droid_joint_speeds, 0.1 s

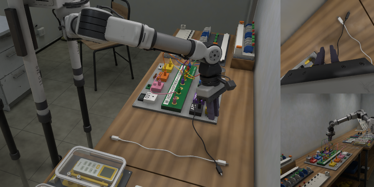R joints 55 110 -110 92 -84 64 64, 827 -139 108, 22 -12 -97, -47 -88 0, 18. Torso joints 643. Base. Camera 799 -908 677, -25 80 -55, 95 30 0

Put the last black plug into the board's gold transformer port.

[0.10, -0.03, -0.07, 0.34, -1.32, 0.04, 1.47, 0.84, -0.003, 0.000, 0.000, 0.00]
